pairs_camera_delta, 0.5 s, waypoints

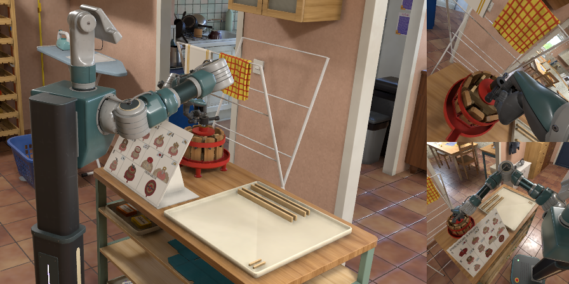R -77 -87 2188, 6 89 45, 70 -36 61, 0, tips 21 44 81, 17 49 125, 6 44 74, -10 40 66, -22 38 60. Base. Camera 903, 5 -94 -35

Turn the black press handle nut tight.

position x=+29 y=-22 z=+71 rotation rx=-1.0 ry=-0.4 rz=+1.0 thumb thumb_x=+1 thumb_y=+1 thumb_z=+1 index index_x=+0 index_y=-2 index_z=-1 middle middle_x=+0 middle_y=+0 middle_z=+0 ring ring_x=+0 ring_y=-1 ring_z=+0 little little_x=+0 little_y=+0 little_z=+0 | base forward=+0 left=+0 turn_left=+0.0
